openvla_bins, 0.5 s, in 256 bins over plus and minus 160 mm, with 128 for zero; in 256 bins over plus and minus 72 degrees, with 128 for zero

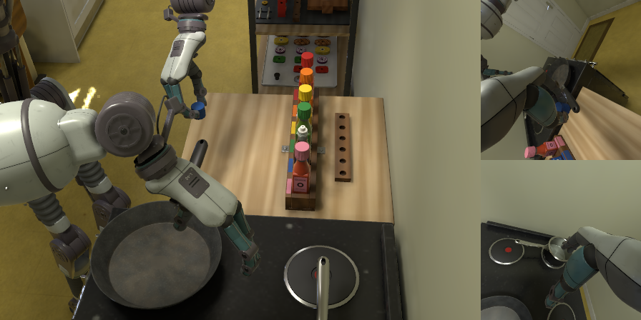R -42 132 943, 6 70 71, 83 36 -42, 119, tips 21 -14 152, 30 130 154, 6 130 155. L -106 -128 1357, 35 78 52, 51 -63 59, 22, tips 22 -35 153, 34 -75 155, 8 -80 154. Base. Camera 1084, -5 -70 -71

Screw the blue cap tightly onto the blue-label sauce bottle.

128 128 128 128 128 128 255 128 128 128 128 128 128 128 128 128 180 123 106 125 74 73 16 128 128 128 128 128 128 128 128 128 128 128 128
